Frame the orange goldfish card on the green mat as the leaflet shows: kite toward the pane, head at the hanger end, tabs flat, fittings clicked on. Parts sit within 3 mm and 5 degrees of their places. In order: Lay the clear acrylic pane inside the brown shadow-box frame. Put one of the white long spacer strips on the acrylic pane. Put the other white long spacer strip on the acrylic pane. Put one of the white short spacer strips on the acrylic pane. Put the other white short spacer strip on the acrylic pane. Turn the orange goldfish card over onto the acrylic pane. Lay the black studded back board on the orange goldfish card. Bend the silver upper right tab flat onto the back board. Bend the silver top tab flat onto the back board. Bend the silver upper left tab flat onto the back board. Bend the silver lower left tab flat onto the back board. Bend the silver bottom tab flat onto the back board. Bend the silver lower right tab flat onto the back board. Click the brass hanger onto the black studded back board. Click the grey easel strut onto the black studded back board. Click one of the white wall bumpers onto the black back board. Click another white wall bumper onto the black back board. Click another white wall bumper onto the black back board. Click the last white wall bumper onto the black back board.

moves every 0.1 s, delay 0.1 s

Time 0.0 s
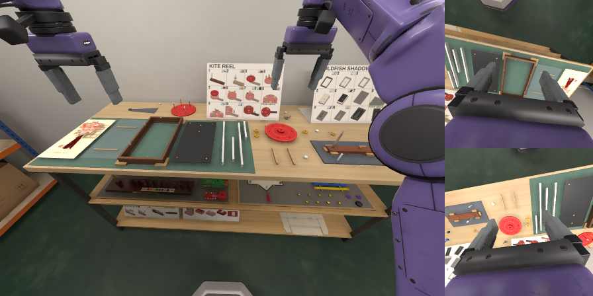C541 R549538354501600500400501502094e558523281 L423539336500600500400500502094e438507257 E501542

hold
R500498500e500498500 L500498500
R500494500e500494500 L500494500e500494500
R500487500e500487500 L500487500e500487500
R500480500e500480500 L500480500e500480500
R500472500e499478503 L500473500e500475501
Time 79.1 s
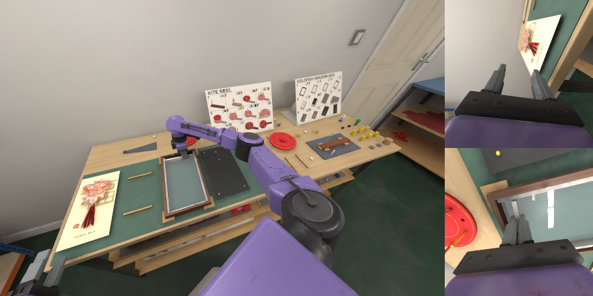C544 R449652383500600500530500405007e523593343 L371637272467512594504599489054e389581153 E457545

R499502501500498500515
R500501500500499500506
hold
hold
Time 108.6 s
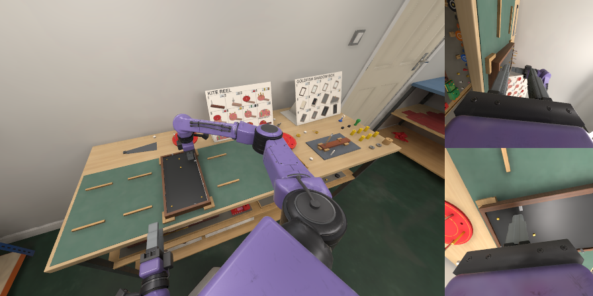C544 R458644376499600502533502406000e537587347 L445634290470508595497400508040e388610202 E457545

R437497531513500505500e440502487
R440498529513500505500
R455504522510500504500
R473510512506500502500
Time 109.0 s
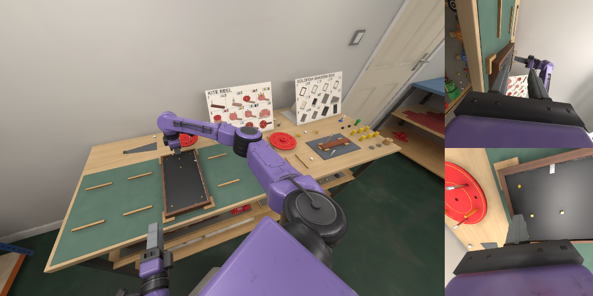C545 R439643385495599515532516407000e519587343 L445634290470508595497400508040e388610202 E457545

R490510498498500499500
R500507487490500497500
R506504479485500495500
R507502477484500495500
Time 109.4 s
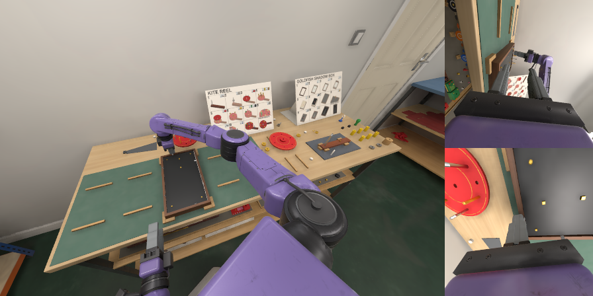C544 R433646386495599515532516407000e509587339 L445634290470508595497400508040e388610202 E457545

R505501483489499496500
R503501492494500498500
R501504498
R501507499
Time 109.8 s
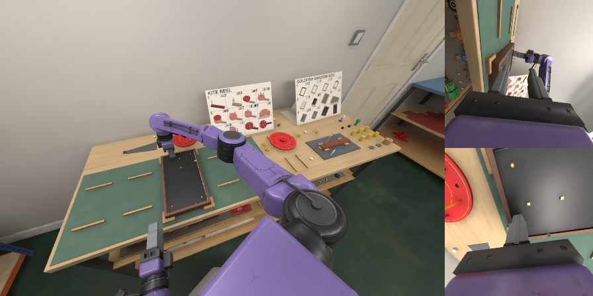C544 R434647381500600501533501406000e507587338 L445634290470508595497400508040e388610202 E457545

R500507499
R500503500
R500492500
R500485500e502496502
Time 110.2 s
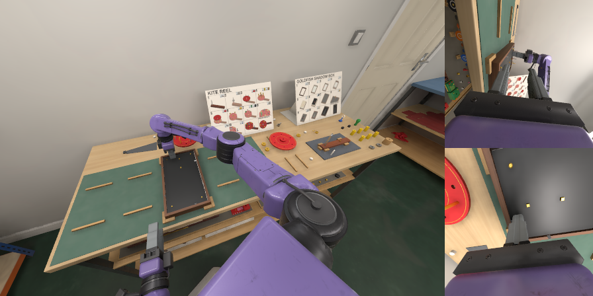C544 R434648380500600500533500405000e507587338 L445634290470508595497400508040e388610202 E457545

R500485501e501497501
R500490500
hold
hold
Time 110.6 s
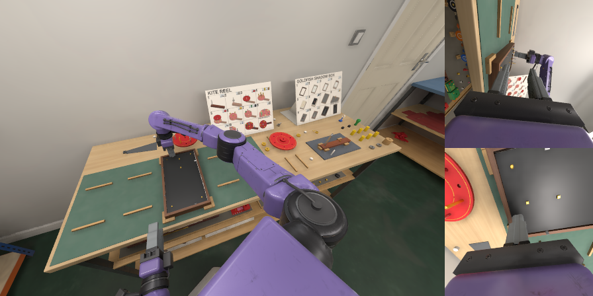C544 R434644380500600500533500405000e507586338 L445633290470508595497400508040e388610202 E457545

hold
R493500488
R484499473
R472498456
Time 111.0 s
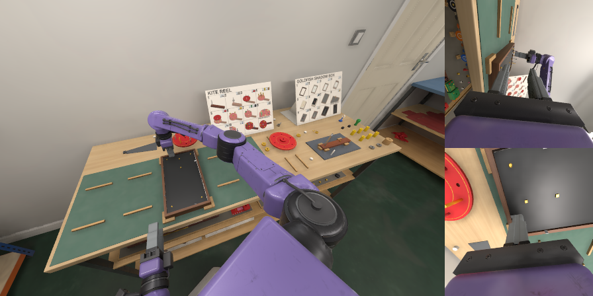C545 R433644379500600500532500405000e507586338 L445634290470508595497400508040e388610202 E457545

R467498447e487502492
R471504453
R482510467
R500511487
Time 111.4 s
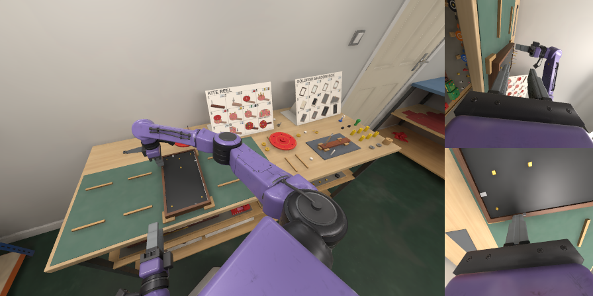C544 R424644363500600500533500405000e504587336 L445634290470508595497400508040e388610202 E457545

R515507500
R526503508
R528502510
R521504507e520505509
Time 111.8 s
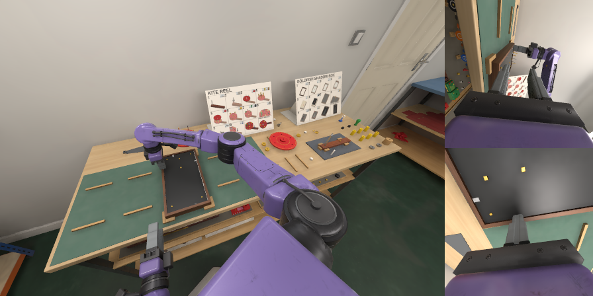C544 R428647362500600500533500405000e507588338 L445634290470508595497400508040e388610202 E457545

R511507504e510508503
R503506501e502506500
R500503500
R500493500
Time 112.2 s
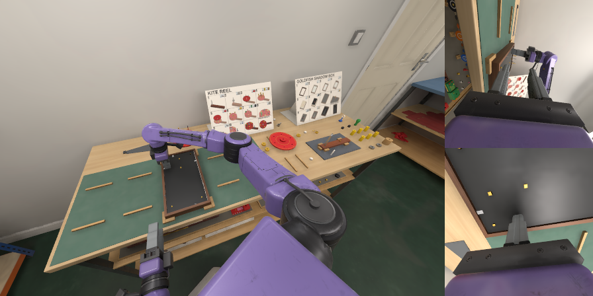C544 R432648364500600500533500405000e513590340 L445634290470508595497400508040e388610202 E457545

R500485498
R501484490
R502490477
R503495460e511499505
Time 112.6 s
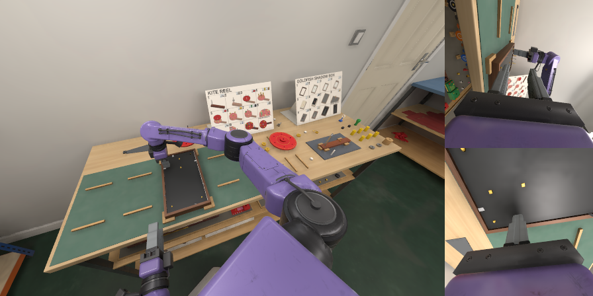C545 R432645363500600500533500405000e513588341 L445633290470508595497400508040e388610202 E457545

R504498446e511502504
R505498436e508502503
R505498432e505499502
R505499434e501498501
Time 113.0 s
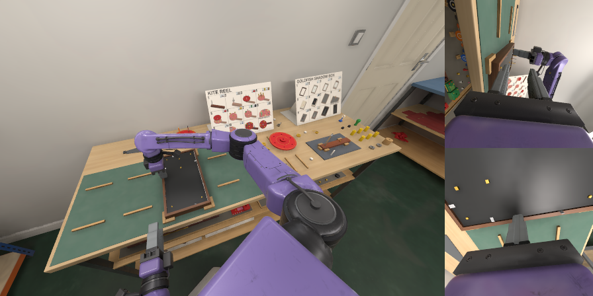C544 R433644344499600501533501405000e517588342 L445634290470508595497400508040e388610202 E457545

R504500440e496499499
R504506456499500499500
R504511473
R511512490
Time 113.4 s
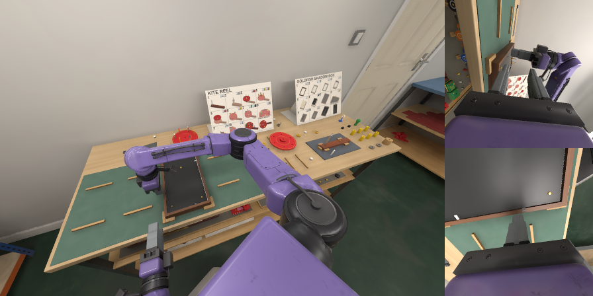C544 R434644326500600501532501405000e517588342 L445634290470508595497400508040e388610202 E457545

R519507502
R526502508
R528501510e527503507
R520504507e519505504
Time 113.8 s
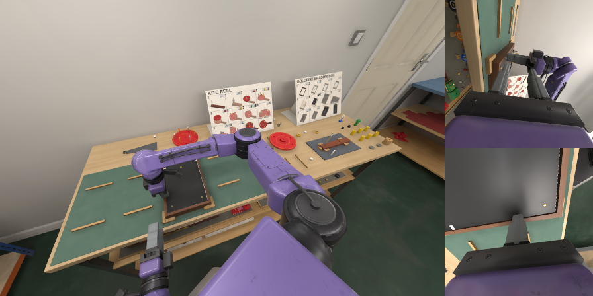C544 R441647326500600500532500405000e522588344 L445634290470508595497400508040e388610202 E457545

R511508504
hold
R501503500
R500493500
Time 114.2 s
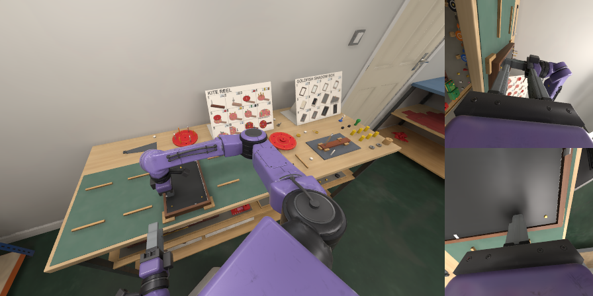C544 R444648327500600500533500405000e527590345 L445633290470508595497400508040e388610202 E457545

R500485500
R500484500
hold
hold
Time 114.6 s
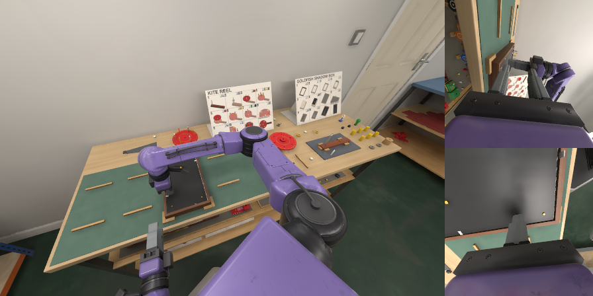C544 R445644327500600500533500405000e527587345 L445633290470508595497400508040e388610202 E457545

hold
hold
R511499494
R524499488e519501503
R542498479e535499505
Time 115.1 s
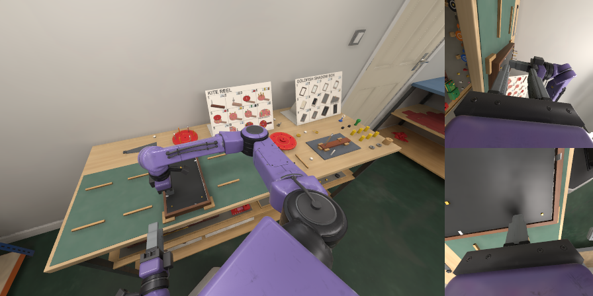C544 R445644327500600500533500405000e527587345 L445633290470508595497400508040e388610202 E457545

R555498473e544499504
R562498469
R561499469
R547505476
